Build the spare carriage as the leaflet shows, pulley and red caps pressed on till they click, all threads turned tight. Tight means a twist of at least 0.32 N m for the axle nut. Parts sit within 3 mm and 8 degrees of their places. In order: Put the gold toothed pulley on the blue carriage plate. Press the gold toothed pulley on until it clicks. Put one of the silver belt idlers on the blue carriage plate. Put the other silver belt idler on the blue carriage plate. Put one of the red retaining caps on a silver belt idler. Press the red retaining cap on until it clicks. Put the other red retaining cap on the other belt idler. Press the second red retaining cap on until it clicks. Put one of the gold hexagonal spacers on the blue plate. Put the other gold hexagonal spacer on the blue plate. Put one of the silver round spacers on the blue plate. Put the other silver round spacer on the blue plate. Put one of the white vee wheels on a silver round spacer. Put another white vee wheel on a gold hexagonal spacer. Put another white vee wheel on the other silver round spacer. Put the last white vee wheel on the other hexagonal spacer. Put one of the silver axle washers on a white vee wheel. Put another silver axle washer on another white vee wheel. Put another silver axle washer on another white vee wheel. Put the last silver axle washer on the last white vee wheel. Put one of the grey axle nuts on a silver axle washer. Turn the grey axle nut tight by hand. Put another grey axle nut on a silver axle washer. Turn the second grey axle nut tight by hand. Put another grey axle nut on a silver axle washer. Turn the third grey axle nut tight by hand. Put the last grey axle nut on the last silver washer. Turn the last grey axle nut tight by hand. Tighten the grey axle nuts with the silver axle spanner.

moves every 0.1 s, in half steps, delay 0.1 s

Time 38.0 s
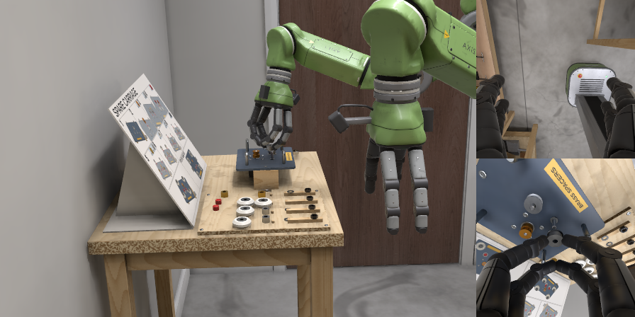C518 R512607609477594474573500432015t518485646i518515646m482505642r482495642e598567600 L550586450500600500501500600126t518574647i518426647m482426647r482574647e614550484

R504500504t500510497i500486495m500496499r500504499
Rt500508498i500489497m500499500r500501500
Rt500508497
Ri500489496
Rm500497499r500503499
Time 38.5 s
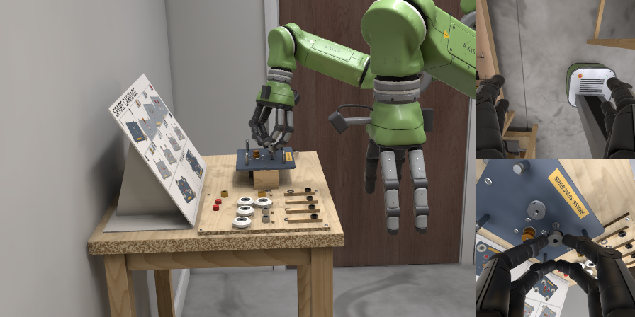C518 R513607610477594474575500434016t518484647i518516647m482507643r482493643e598566601 L550586450500600500501500600126t518574647i518426647m482426647r482574647e614550484

hold
hold
hold
R500498498
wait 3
R504500500
R506502499
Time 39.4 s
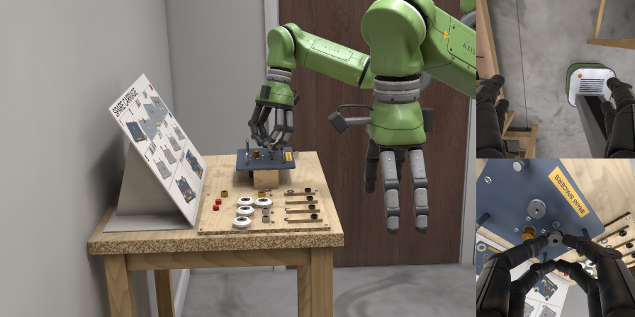C518 R513607610477594474575500434016t518484646i518516647m482507644r482493644e598566601 L550586450500600500501500600126t518574647i518426647m482426647r482574647e614550484

R506504499
R504506500
R502508500
R502510500
R502512500
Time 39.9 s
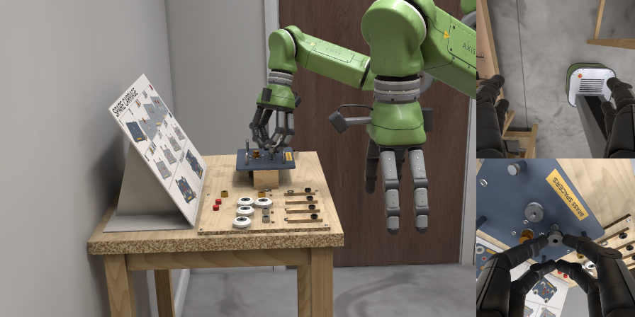C518 R513609610477594474575500434016t518484646i518516646m482507644r482493644e599567600 L550586450500600500501500600126t518574647i518426647m482426647r482574647e614550484

R502512500
R502510500
R502510500
R502510500
R502508500
